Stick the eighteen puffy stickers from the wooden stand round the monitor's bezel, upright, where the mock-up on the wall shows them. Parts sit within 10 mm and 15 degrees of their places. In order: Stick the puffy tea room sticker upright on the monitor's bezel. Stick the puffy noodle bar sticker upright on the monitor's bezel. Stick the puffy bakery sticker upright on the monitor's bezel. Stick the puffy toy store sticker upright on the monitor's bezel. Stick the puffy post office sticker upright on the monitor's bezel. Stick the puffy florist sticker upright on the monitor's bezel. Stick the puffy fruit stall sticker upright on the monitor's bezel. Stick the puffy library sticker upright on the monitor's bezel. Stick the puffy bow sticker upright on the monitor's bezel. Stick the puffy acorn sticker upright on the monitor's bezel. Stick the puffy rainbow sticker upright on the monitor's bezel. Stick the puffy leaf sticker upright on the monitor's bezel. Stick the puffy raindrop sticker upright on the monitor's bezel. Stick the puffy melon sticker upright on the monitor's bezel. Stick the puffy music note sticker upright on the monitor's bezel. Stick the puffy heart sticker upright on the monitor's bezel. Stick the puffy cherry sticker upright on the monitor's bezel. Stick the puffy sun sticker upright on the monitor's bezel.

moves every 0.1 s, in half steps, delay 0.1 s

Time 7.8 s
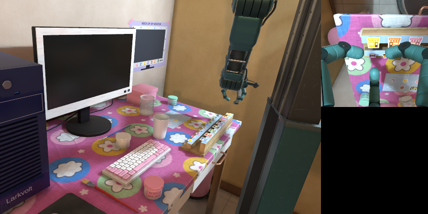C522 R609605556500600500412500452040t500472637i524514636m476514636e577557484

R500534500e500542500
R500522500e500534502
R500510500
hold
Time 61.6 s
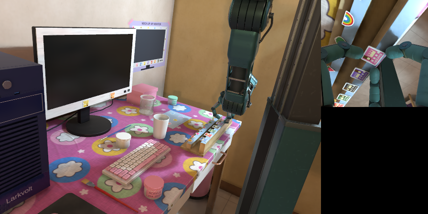C522 R594622534500600500586500449041t500471636i525515637m475514637e579573467

Ri499500500
R500502500
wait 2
R500498500
R500494500
R500496500
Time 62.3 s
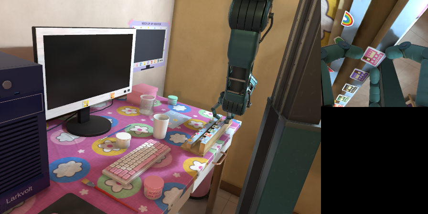C522 R594621534500600500586500449041t500471636i525514637m475514637e579573467

R500502500
hold
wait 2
Rt500505501i495497500m505497500
hold
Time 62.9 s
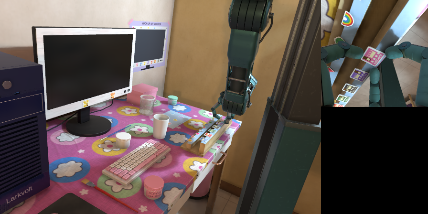C522 R594622534500600500586500449041t500471636i524514637m475514637e579573467

Rt500504500m505497500
Rt500500499i499500500m505497500
Ri498499499m502499499
Rt500501499i496498498m503498498
